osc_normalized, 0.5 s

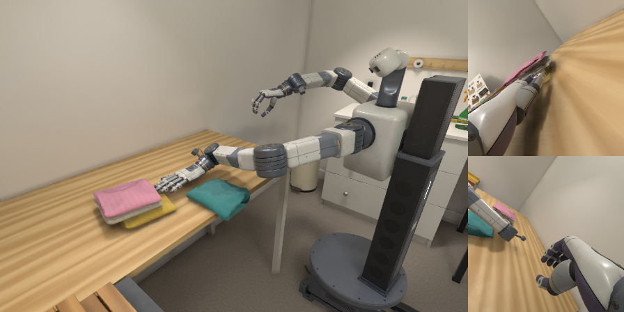R 480 259 988, 19 44 -88, 34 81 48, 27, tips 15 26 124, 21 67 125, 4 68 126, -12 68 122, -27 70 109. L 454 727 746, -2 46 -89, 5 -89 -46, 29, tips 55 -104 74, 27 -143 97, 4 -153 102, -18 -145 97, -40 -123 85. Base. Camera -340 1115 1315, 69 -59 -42, -65 -76 1

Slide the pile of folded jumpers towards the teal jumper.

[0.000, 0.000, 0.000, 0.000, 0.000, 0.000, 0.45, 0.000, 0.000, 0.000, 0.000, 0.000, 0.000, 0.000, 0.000, 0.000, 0.000, 0.000, 0.000, 0.000, 0.000, 0.000, 0.025, -0.119, 0.001, 0.000, 0.000, 0.000, 0.71, 0.000, 0.000, 0.000, 0.000, -0.006, -0.003, 0.006, 0.003, 0.001, 0.002, -0.006, -0.003, 0.000, 0.000, 0.000, 0.000, 0.000, 0.000]
